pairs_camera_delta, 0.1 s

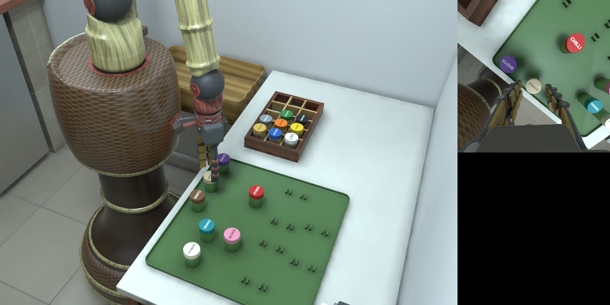R -51 43 1268, 0 75 66, 35 62 -70, 56. Camera 1702, 0 -75 -66

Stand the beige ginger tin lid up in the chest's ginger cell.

position x=+0 y=+11 z=+11 rotation rx=+0.1 ry=+0.0 rz=+0.0
